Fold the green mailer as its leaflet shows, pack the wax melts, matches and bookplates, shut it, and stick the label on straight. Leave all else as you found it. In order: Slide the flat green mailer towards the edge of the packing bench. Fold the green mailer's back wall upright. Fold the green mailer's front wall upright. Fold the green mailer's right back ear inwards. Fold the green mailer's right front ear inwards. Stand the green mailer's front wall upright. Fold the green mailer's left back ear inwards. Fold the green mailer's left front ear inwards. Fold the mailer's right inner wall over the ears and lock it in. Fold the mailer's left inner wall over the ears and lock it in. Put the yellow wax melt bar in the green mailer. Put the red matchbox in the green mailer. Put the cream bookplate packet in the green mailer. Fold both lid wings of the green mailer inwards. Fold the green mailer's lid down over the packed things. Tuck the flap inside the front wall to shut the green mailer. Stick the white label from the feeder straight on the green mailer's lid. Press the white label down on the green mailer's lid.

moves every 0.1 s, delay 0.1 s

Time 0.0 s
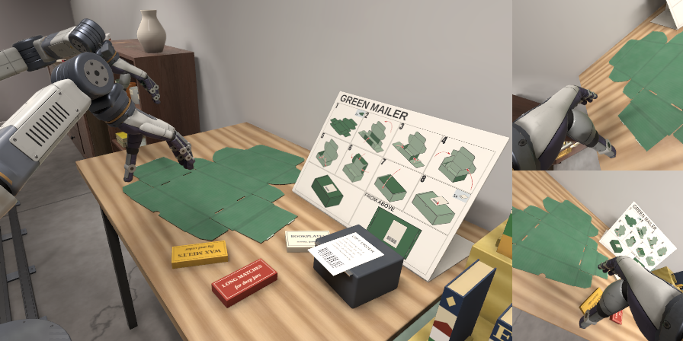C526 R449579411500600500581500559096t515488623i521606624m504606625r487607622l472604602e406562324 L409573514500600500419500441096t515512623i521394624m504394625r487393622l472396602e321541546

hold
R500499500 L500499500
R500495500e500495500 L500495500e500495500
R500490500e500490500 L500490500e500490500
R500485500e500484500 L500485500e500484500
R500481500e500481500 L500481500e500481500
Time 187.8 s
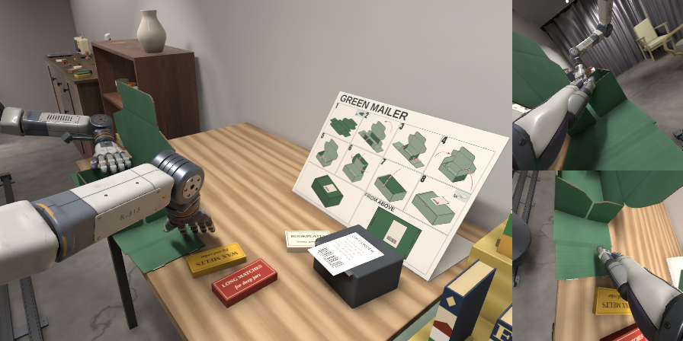C526 R462620391502597476496524597029t556604575i526641601m503654602r482645597l461620588e422555311 L393622473519584449455553572028t549394574i527356597m504347601r483355597l461378586e300578498

R483500490500504501500 Lt500500501
R485498492500504500500m502499500 Ll499499499
R488494494499503500500 Ll499500499
R494488497500502500500 Lt500500501l500501500
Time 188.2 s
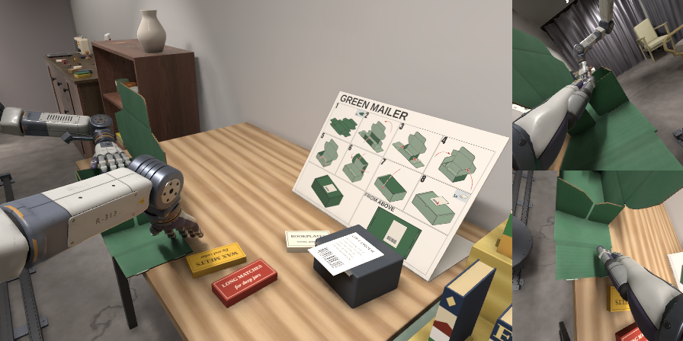C526 R455620387500597476501524597028t556604575i526641601m504653602r482645597l461620588e419551305 L393622473519584449455553572027t549394574i527356597m504347601r483355597l460377585e300578498

R499483499m500501500 Lt501501501
R495486493504500501500m499500501 Lt503502501l500501501
R486496483509499501500m499500500 Lt501502501
R481504478512498501500e493455473 Lt502502501
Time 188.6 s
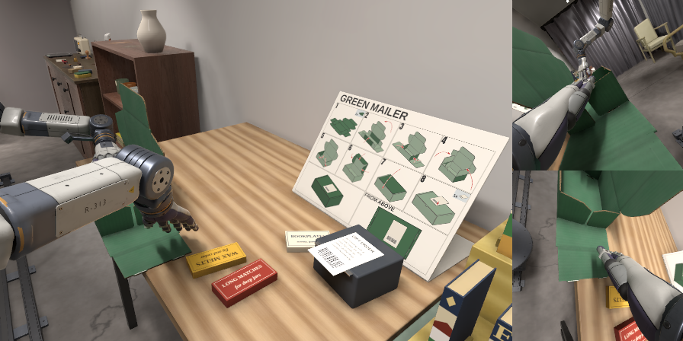C526 R453614385499598478503522598029t556604575i526641600m505654602r482645597l461620588e419545301 L393622473518584449455553572027t550394574i527356597m504347601r483355597l460377585e300578498

R483507481511498500500e500452481 Lt501501501l500501501
R487507486509499500500e506457491 Lt501501502l500501501
R488508487508499500500e504467495 Lt500501502
R487508487508499501500e495484493 Lt498500502l501500501
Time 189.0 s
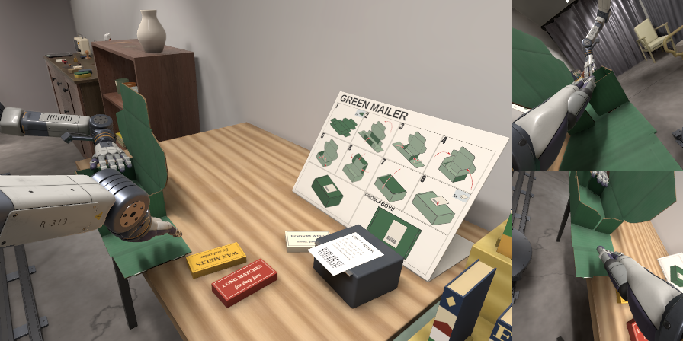C526 R446616378500600493501507600028t556604575i526641600m504653602r482645597l461620588e418527293 L393622473518584449455553571028t551395573i527356597m504347601r483355597l460378585e300578498

R482510483511499501500e468513481
R475514475515498501500e434542471
R471517468518498500500 Ll499500500
R469517468519497500500 Lt501501501l499500500
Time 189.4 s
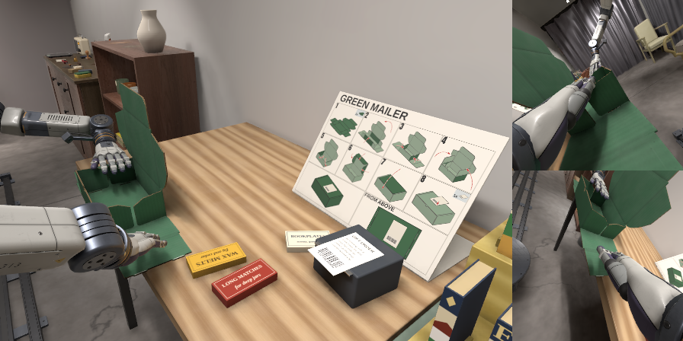C526 R439620372499600508499492600028t556604575i526641600m504653602r482645597l461620588e406530286 L393622474519584449455553572028t550394574i527356597m504347601r483355597l461377585e300578498

R470515473519497500500
R473513479517498500500
R480511484513499500500
R487508490508499500500
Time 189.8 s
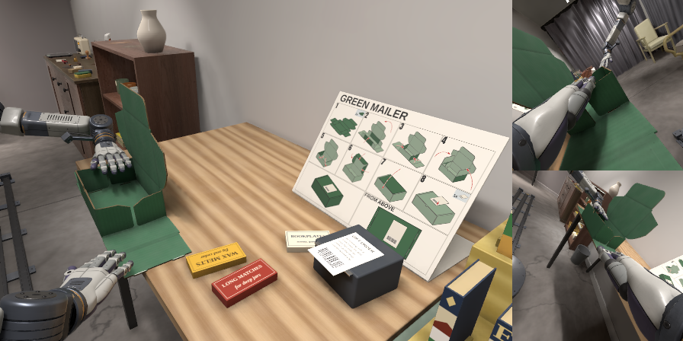C526 R427626361498594534496466594028t556604575i526641600m504653602r482645597l461620588e374549283 L393622473519584449455554572028t550394574i527356597m504347601r483355597l460377585e300578498

R494504495504499500500
R498502498
Ll500501501
hold
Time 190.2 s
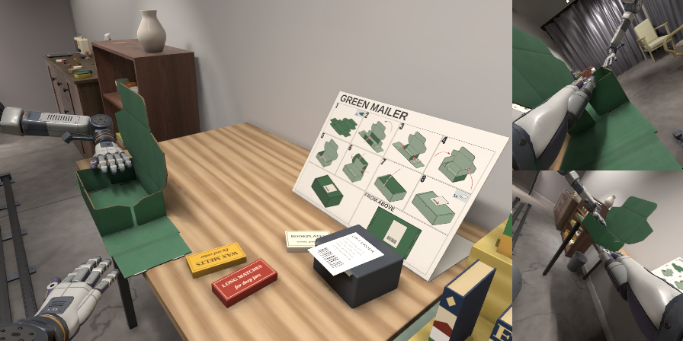C526 R423628358498591541495459591028t556604575i526641600m504653602r482645597l461620588e368552285 L393622473519584449455553572028t550394574i527356597m504347601r483355597l460377585e300578498

hold
R495518501504501500500 Lt501501502
R490536501508502500500 L500504500
R487547502510503501500 Lt501502501
R489544503510503500500 L501504500t502502501
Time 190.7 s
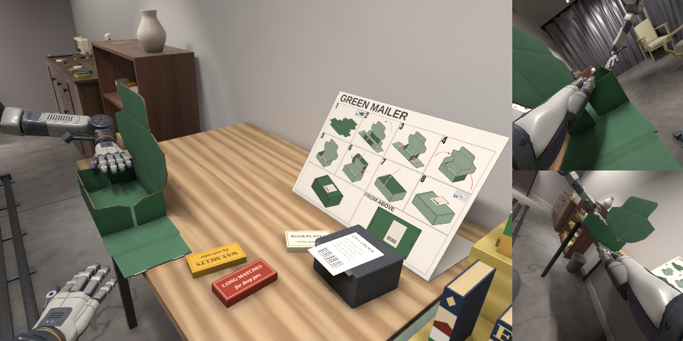C526 R421634358499589546496454589028t556604575i526641600m504653602r482645597l461620588e365558288 L393622473519584449455553572028t551395574i527356597m504347601r483355597l460377585e300578498

R497535507508503500500e500529524 L501505501t503502501
R506524511506503500500
R517512515503502500500
R522505518502502500500 Lt500501501
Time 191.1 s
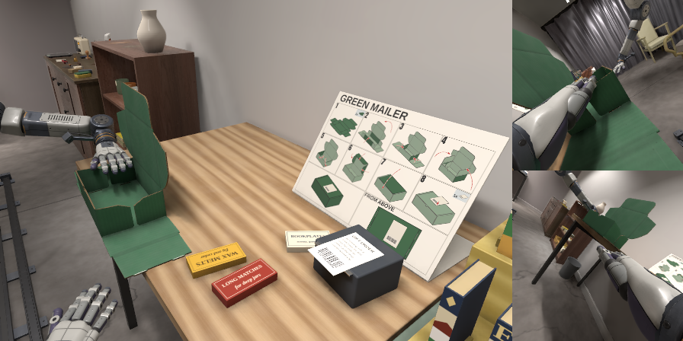C526 R420648361500583556500444583028t556604575i526641600m504653602r482645597l461620588e364571298 L393622474519584449455554572029t553395574i527356597m504347601r483355597l460377585e300578498

R523499518501502500500
R520496515501501500500 Lt499501502l500501501
R514488509 L499505500t500501502
R508480504499498500500e506490489
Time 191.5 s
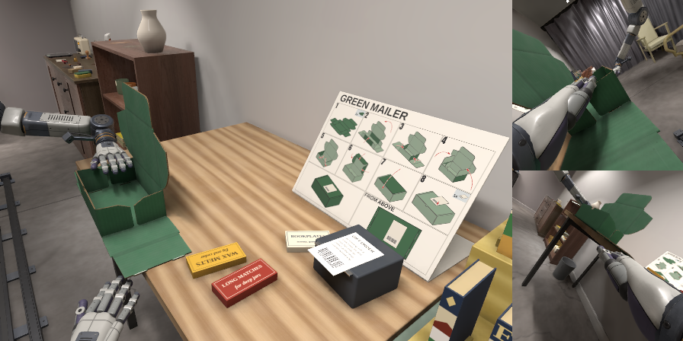C526 R428649368502581558502442581028t556604575i526641600m504653602r482645597l461620588e369575303 L393622474519584449455554572029t552395574i527356597m504347601r483355597l460377585e300578498

R504475500498496500500e507484484 Lt500501502
R505475500498493500500e512484485 Ll499501502
R508476501497491500500e519485488
R511477502496488500500m500501500e527485490 Lt500501501
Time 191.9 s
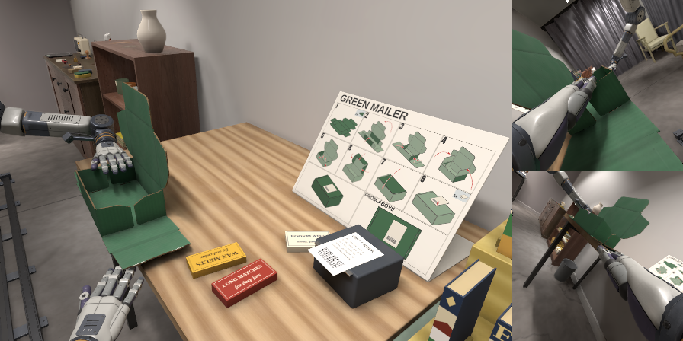C526 R431640369499582557497443582028t556604575i526641600m504653602r482645597l461620588e373570298 L393622474519584449455554572029t551395575i527356597m504347601r483355597l460377585e301578498

R514477504496484500500 Ll499501501
R518479506495482499500
R524484510496483499500m500501499
R529488514497484499500 Lt502501501l500501501
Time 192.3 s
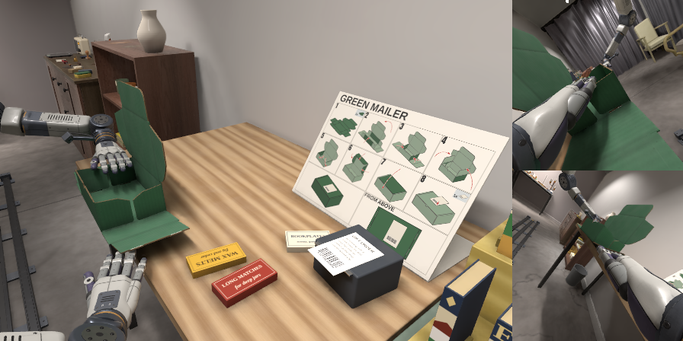C526 R435631370488586550480448583028t556604575i526641600m504653603r482645597l461620588e386565296 L393621474520584449456554572029t551395575i527356597m504347601r483355597l460377585e300578498

R533492518498486500500 Lt501500501
R535493520498486500500 Lt502501500
R534494521498487500500 Lt500500501l499500499
R531494520498487499500 Lt499500501
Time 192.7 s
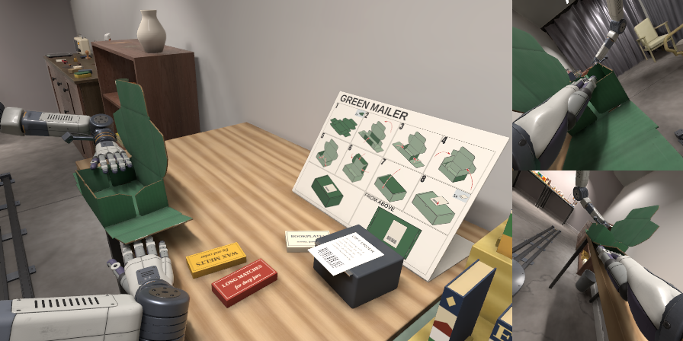C526 R447627376479587544462451579028t556604575i526641600m505653603r482645597l461620588e404566305 L393621474520584449456554572029t552395574i527356597m504347601r483355597l461378587e300578498

R524496516499490499500
R516497511500494500500 Ll499499498
R508499506500497500500 Lt498500501l499499498
Lt499501501l499499497
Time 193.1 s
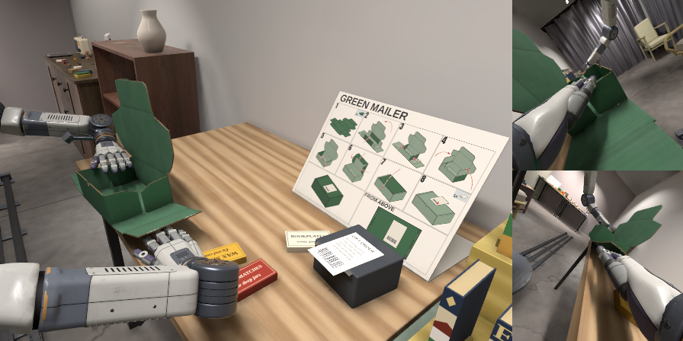C526 R457625382474588539451453573028t556604575i526641600m505653603r482645597l461620588e416567318 L393621474520584449456554572028t552395574i527356597m504347601r483355597l460378587e300578498

Ll499499497
Lt498500501l499499496
Ll499498496
Ll499498495
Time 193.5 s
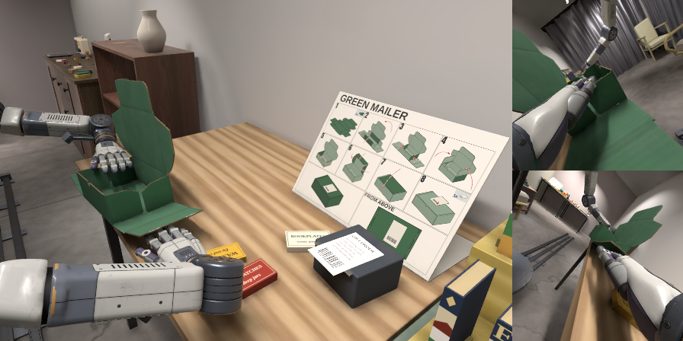C526 R457625383474588539450453573028t556604575i526641600m504653603r482645597l461620588e417567319 L393621474520584449456554572028t551395574i527356597m504347601r483355597l460377585e300578498

Rm499500498 Ll499498495
Ll500500499
Ll500501501
Rm500499500 Ll500501502
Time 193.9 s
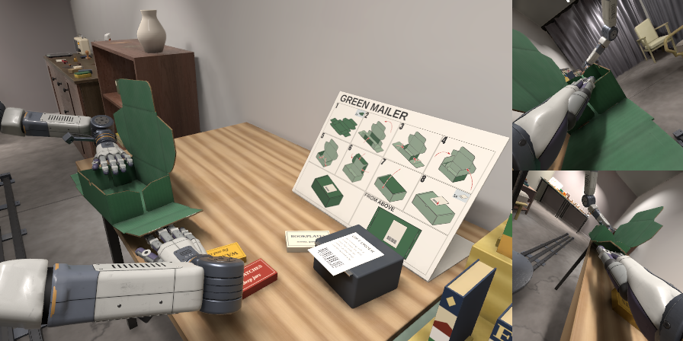C526 R457625383474588539450453573028t556604575i526641600m504652603r482645597l461620588e417567319 L393622474519584449455554571027t549394574i527356597m504347601r483355597l459375580e301578498

Rm500500499 Ll500501502
L500503499t501501502l500501502
Rm500502498 L501503498l501501503
L501503496
L502503496t503502501
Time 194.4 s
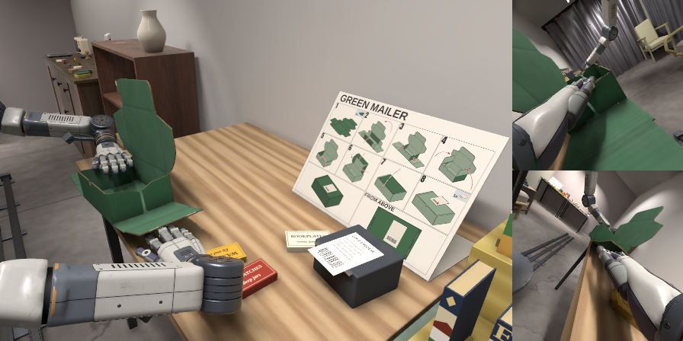C526 R457625383474588539450453573027t556604575i526641600m504651602r482645597l461621588e417567319 L393622473519584449455554571028t550394574i527356597m504347601r483355597l459376582e301578498

L502504495t502502501l500502503
Rm500501500 L503504495t504502501l500501501
L502505495t501501501l500501502
L502505495l500501502
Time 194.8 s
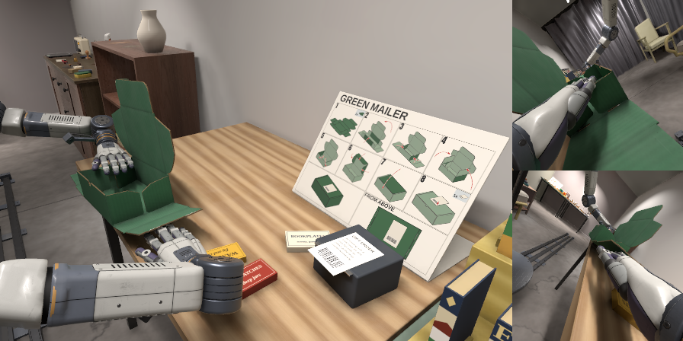C526 R457625383474588539450453573028t556604575i526641600m504652602r482645597l461621588e417567319 L395622472519584449455554571028t551395574i527356597m504347601r483355597l460377584e301578497

Rm500501500 L502505495
Lt499501502l500501501
Rm500502498 L500506496l500502502
Lt498500502
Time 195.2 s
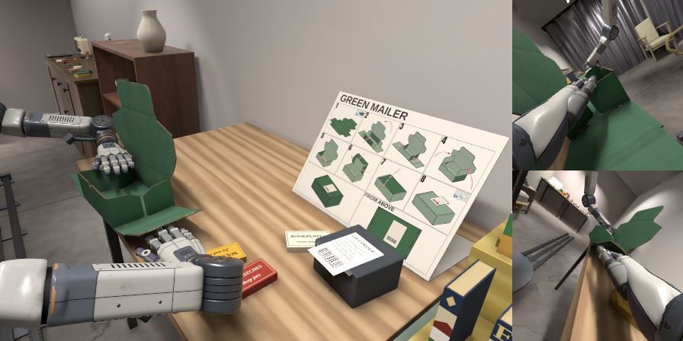C526 R457625383474588539450453573028t556604575i526641600m504652604r482645597l461621588e417567319 L396621471520584449455554571029t552395574i527356597m504347601r483355597l460376584e302579497

Lt498500501
Rm500504496
Rm500504495 Lt500501500
Lt499500500
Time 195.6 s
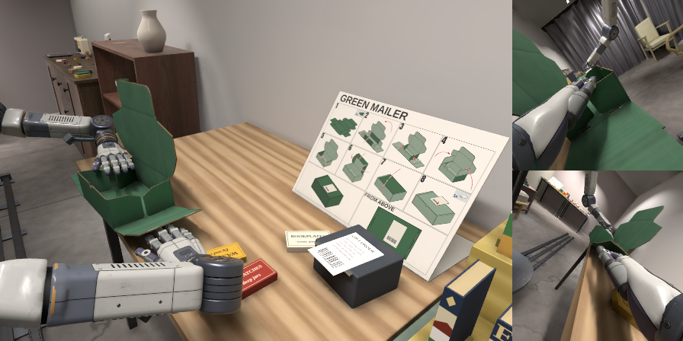C526 R457625383474588539450453573028t556604575i526641600m504652604r482645597l461621588e417567319 L396621471520584449456554571029t551395575i527356597m504347601r483355597l460379587e302579497

Rm500504495 Lt498499500l499499498
Rm500503496 Ll499499497
L500507496t497499501l499499496
Rm500502497 L502507495t498500501l500498495
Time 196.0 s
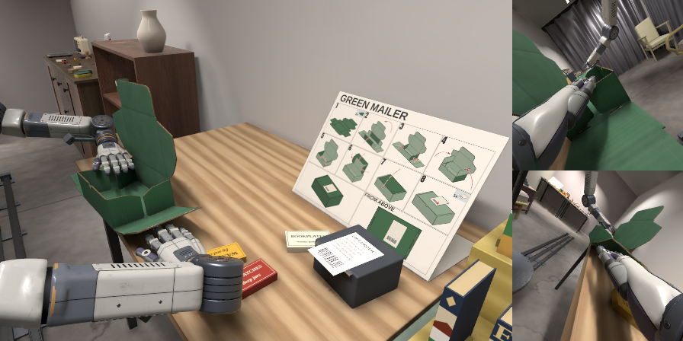C526 R457625383474588539450453573029t556604575i526641600m504654601r482645597l461621588e417567319 L396621471520584449456554571028t551395574i527356597m504347601r483355597l460379587e302579497

Rm500502497 L503506493t500501501l500498495
Rm500502498 L503505494t502502501l500499496
Rm500501499 L503504493t501501501l500499498
L504505493t502502502
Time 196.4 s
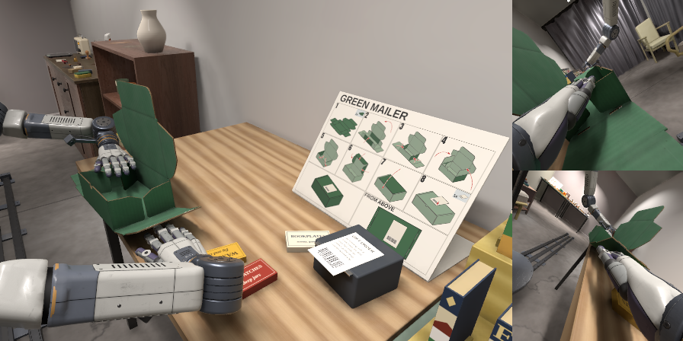C526 R457625383474588539450453573029t556604575i526641600m505654601r482645597l461621588e417567319 L397622469519584449455554571028t550394574i527356597m504347601r483355597l459376581e303579496

Rm499501499 L504505493
L504505494t500502502l500500501
Lt499501503
L500505499t500501503l501501502
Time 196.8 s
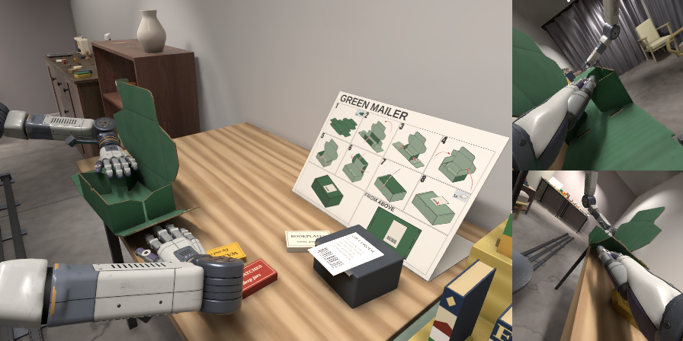C526 R457625383474588539450453573029t556604575i526641600m505653602r482645597l461621588e417567319 L399622467519584448455554571028t551395573i527356597m504347601r483355597l459376581e305579495

Rm498502497 Lt502502503l501501502
Lt501502502l501501502
Lt499501503l500501502
Lt498501503l500501502
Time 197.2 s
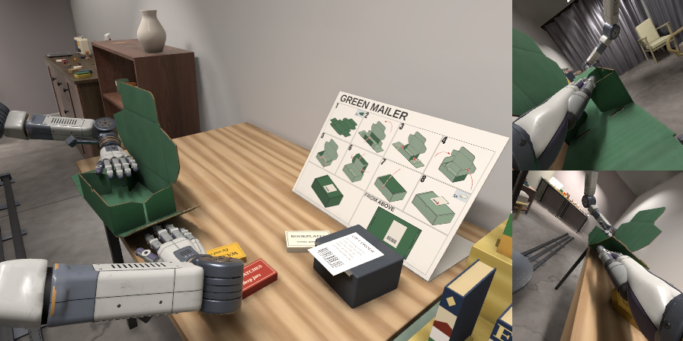C526 R457625383474588539450453573028t556604575i526641600m504653602r482645597l461621588e417567319 L399622467519584449455554571028t550395574i527356597m504347601r483355597l460376582e305580495

Ll500501503
Lt501502502
L498505500
Lt504502500
